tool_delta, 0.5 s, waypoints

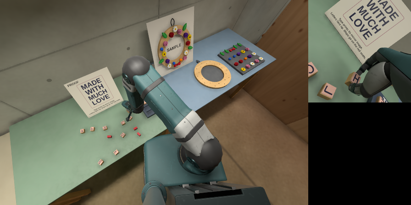R -192 875 424, -1 100 7, -73 -6 68, 12, tips 15 27 124, 15 65 125, 7 44 64. Base. Camera 945, 0 87 49, 100 0 0

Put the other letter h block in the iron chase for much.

R397442502496496524488t501514496i501487497m500501498 B500500500
